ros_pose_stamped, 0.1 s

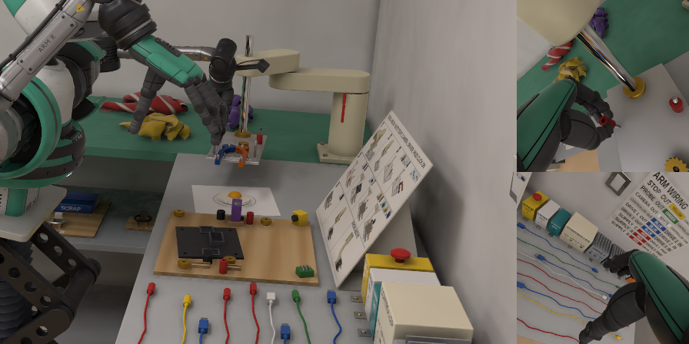R 396 -472 388, 0 0 -100, 100 0 0, 96, tips 15 -12 123, 21 106 124, 4 106 125, -13 107 122, -28 104 102. L 368 555 140, 0 1 -100, 16 -99 -1, 6, tips 15 -36 124, 24 -56 125, 5 -58 124, -10 -43 55, -22 -42 50. Base. Camera 566 -1638 713, -4 95 -31, 99 7 8
right_pose: {position: {x: 0.3958, y: -0.4724, z: 0.3880}, orientation: {x: -0.707, y: -0.707, z: 0.000, w: 0.000}}
right_gripper: {position: 0.0960}
right_thumb: {thumb_x: 0.0149, thumb_y: -0.0120, thumb_z: 0.1231}
right_index: {index_x: 0.0211, index_y: 0.1056, index_z: 0.1242}
right_middle: {middle_x: 0.0039, middle_y: 0.1062, middle_z: 0.1253}
right_ring: {ring_x: -0.0125, ring_y: 0.1067, ring_z: 0.1216}
right_little: {little_x: -0.0282, little_y: 0.1044, little_z: 0.1022}
left_pose: {position: {x: 0.3683, y: 0.5550, z: 0.1399}, orientation: {x: -0.997, y: -0.081, z: 0.000, w: 0.004}}
left_gripper: {position: 0.0055}
left_thumb: {thumb_x: 0.0149, thumb_y: -0.0364, thumb_z: 0.1238}
left_index: {index_x: 0.0237, index_y: -0.0559, index_z: 0.1252}
left_middle: {middle_x: 0.0053, middle_y: -0.0580, middle_z: 0.1244}
left_ring: {ring_x: -0.0099, ring_y: -0.0432, ring_z: 0.0555}
left_little: {little_x: -0.0220, little_y: -0.0423, little_z: 0.0505}
base: {forward: 0.0000, left: 0.0000, turn_left: 0.000}

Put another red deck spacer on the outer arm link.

right_pose: {position: {x: 0.3958, y: -0.4724, z: 0.3879}, orientation: {x: -0.707, y: -0.707, z: 0.000, w: 0.000}}
left_pose: {position: {x: 0.3684, y: 0.5550, z: 0.1376}, orientation: {x: -0.997, y: -0.081, z: 0.000, w: 0.004}}
left_gripper: {position: 0.0000}
left_thumb: {thumb_x: 0.0161, thumb_y: -0.0506, thumb_z: 0.1188}
left_index: {index_x: 0.0218, index_y: -0.0482, index_z: 0.1222}
left_middle: {middle_x: 0.0053, middle_y: -0.0495, middle_z: 0.1205}
left_ring: {ring_x: -0.0100, ring_y: -0.0429, ring_z: 0.0555}
left_little: {little_x: -0.0214, little_y: -0.0419, little_z: 0.0507}
base: {forward: 0.0000, left: 0.0000, turn_left: 0.001}
